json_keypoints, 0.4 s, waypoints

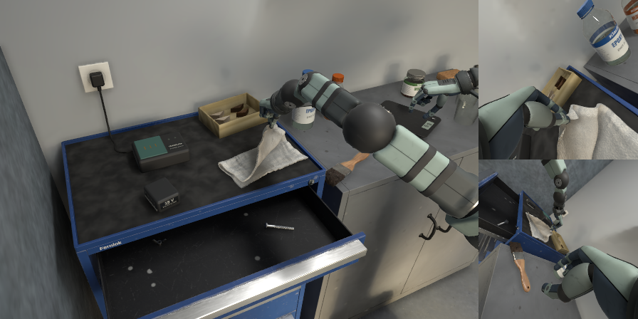R 437 -37 268, 23 22 -95, 67 67 32, 18, tips 13 18 104, 13 61 106, 5 37 63, -8 34 55. L 677 297 211, 16 -1 -99, -98 8 -16, 0, tips 13 -34 106, 14 -45 106, 5 -38 53, -8 -36 47. Camera -87 864 806, 68 -41 -61, -51 -86 0
{"right": {"points": [409.7, -64.3, 382.1, 423.9, -50.2, 262.3, 449.6, -24.7, 274.4], "thumb": [12.8, 17.8, 104.4], "index": [12.7, 60.6, 105.5], "middle": [5.4, 36.6, 62.6], "ring": [-8.1, 33.7, 55.5]}, "left": {"points": [658.6, 298.9, 329.7, 667.5, 298.1, 209.6, 687.2, 296.5, 212.7], "thumb": [12.8, -33.8, 105.9], "index": [13.8, -45.0, 106.0], "middle": [5.2, -37.7, 52.9], "ring": [-8.2, -35.7, 47.3]}}

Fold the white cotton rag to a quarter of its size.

{"right": {"points": [409.9, -64.0, 382.0, 424.1, -49.8, 262.1, 449.7, -24.3, 274.3], "thumb": [13.0, 17.6, 104.4], "index": [12.5, 60.7, 105.5], "middle": [5.4, 36.6, 61.9], "ring": [-8.1, 33.7, 55.6]}, "left": {"points": [660.2, 292.3, 302.9, 674.2, 291.2, 183.3, 693.7, 289.6, 187.3], "thumb": [16.6, -69.8, 87.2], "index": [20.6, -11.2, 85.0], "middle": [5.2, -37.7, 52.8], "ring": [-8.1, -34.9, 48.0]}}
